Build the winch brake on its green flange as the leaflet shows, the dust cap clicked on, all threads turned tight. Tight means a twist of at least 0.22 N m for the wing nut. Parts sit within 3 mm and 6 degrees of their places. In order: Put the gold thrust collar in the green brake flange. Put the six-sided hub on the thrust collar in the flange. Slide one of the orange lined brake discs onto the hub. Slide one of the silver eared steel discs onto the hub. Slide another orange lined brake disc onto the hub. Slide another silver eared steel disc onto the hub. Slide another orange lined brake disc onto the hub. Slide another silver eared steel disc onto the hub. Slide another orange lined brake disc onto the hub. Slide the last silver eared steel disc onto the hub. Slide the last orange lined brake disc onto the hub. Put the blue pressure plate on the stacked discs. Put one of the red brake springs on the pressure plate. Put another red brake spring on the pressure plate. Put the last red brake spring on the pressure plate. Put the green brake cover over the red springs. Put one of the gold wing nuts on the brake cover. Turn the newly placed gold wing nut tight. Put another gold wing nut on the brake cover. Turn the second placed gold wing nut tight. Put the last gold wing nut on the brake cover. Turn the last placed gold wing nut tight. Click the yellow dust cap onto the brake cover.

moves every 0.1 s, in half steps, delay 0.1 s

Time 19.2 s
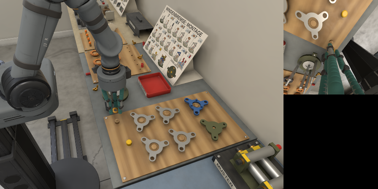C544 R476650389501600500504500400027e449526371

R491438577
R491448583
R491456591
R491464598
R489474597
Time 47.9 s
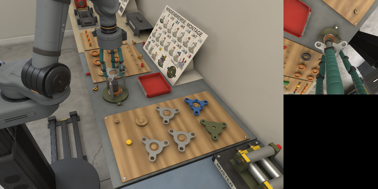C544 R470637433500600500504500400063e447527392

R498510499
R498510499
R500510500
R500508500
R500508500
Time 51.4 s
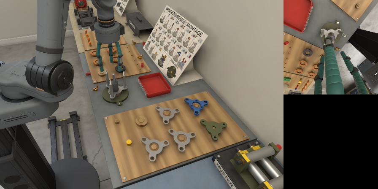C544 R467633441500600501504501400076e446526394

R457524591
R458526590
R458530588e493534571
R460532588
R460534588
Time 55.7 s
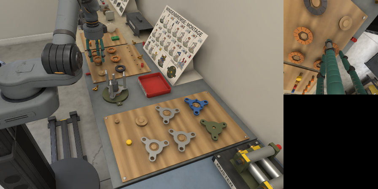C544 R441658495500600500502500400058e438551446

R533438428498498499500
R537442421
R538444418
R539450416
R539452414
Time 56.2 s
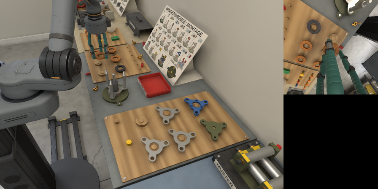C544 R450642477500600501503501400058e442537427

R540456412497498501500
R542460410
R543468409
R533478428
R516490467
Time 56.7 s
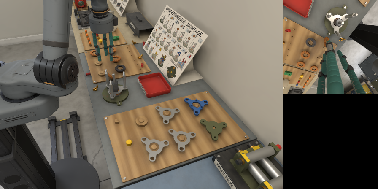C544 R461631453500600501504501400048e445527404

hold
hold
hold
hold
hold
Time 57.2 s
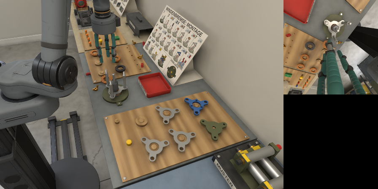C544 R463629449500600500504500400048e445526401

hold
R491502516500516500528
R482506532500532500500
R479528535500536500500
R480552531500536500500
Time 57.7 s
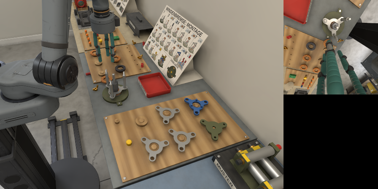C544 R461630452500600500492500400054e445527403

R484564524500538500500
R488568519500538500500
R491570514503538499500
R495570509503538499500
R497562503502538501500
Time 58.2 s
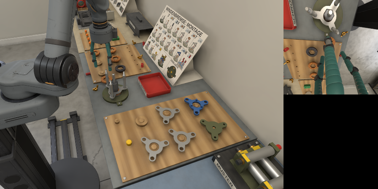C544 R457647459500600499458499409076e446534416

R499552502500536500500
R499536502500536500500
R499524502503534499500
R500512500503522499500
R501502498500508500500
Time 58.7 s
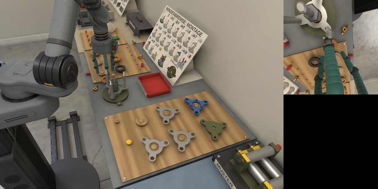C544 R457659459500600500430500428076e447540422

hold
hold
R500518500500496500493
R499534497500492500500
R499532497
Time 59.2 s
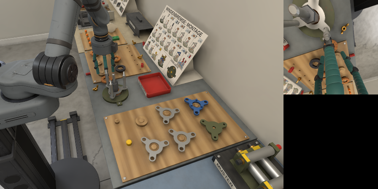C544 R457661459500600500428500430075e447541423

R500518500500496500500
hold
hold
R500500500
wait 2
R500504500
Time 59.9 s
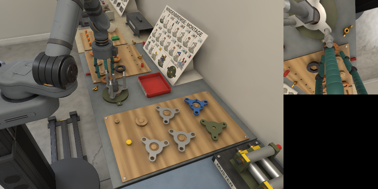C544 R457666459500600500431500428069e448544425

R500508500
R500508500
R500508500
R500510500
R500508500
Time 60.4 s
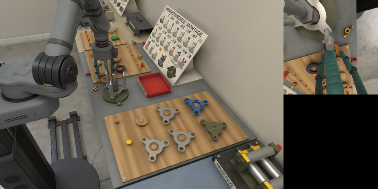C544 R457667459500600500431500428069e448545426

R500500500
hold
hold
hold
hold
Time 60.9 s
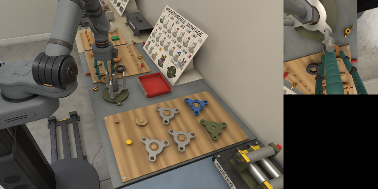C544 R457668459500600500431500428069e448545426

hold
hold
R500498500500500500481
hold
hold
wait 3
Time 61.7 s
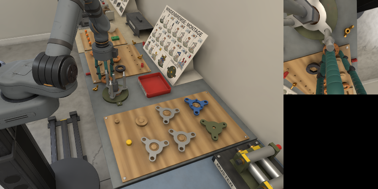C544 R457667459500600500431500428059e448545426

hold
R500500500500500500490
hold
hold
hold
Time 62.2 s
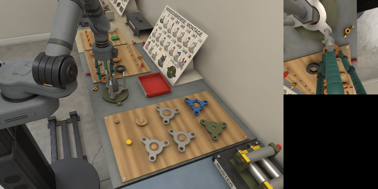C544 R457667459500600500431500428058e448545426

hold
R500484500
R500466500500498500500
R498456499500488500500
R500452500500478500500
R500446500500470500500
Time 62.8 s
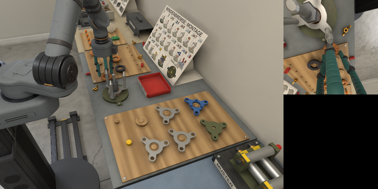C544 R457661459500600500434500425058e447541423

R501440498500466500500
R501438496500464500500
R504438495500464500500
R505440491499468502500
R507442485497476501500
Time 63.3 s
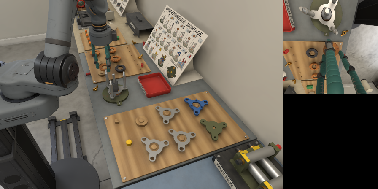C544 R457645458500600501460501408058e445532414

R514448475498488499500
R519454464
R522466455
R526476449
R529486446
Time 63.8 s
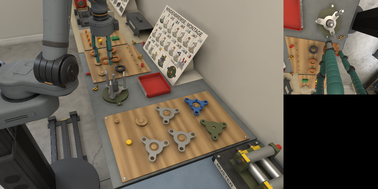C544 R461632450500600501470501404058e445526403

R530494444
R529500446500500500500
R527508448
R520518462
R513528479
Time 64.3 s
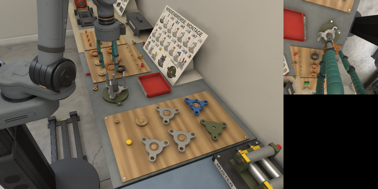C544 R469631436500600501471500404058e446524392

R505540491
R501548498
R500552500
R500550500
R500536500
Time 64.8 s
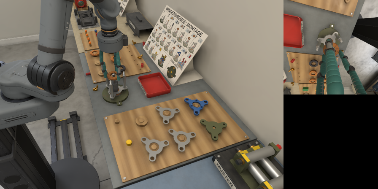C544 R471642433500600500470500404058e449527396

R500520500
R500508500
hold
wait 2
R500502500
R499506502
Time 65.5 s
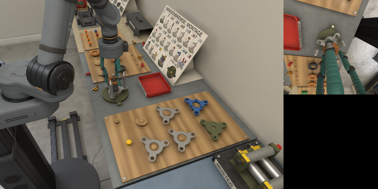C544 R471648433500600500470500404058e451529399

R499508502
R498508499
R498508499
R500508500
hold
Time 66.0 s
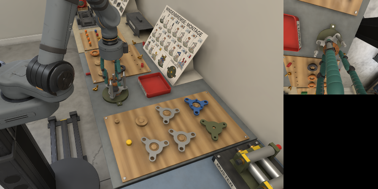C544 R470650433500600500470500404058e451530400

R500502500
hold
hold
R500514500
R500530500
R500542500e511524518
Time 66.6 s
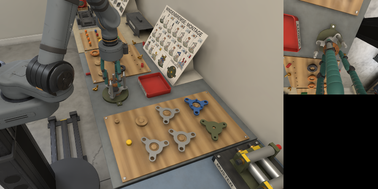C544 R470651433500600500470500404058e452531401

R500542500e512528521
R500530500e509520513
R502516501500502500511
hold
hold
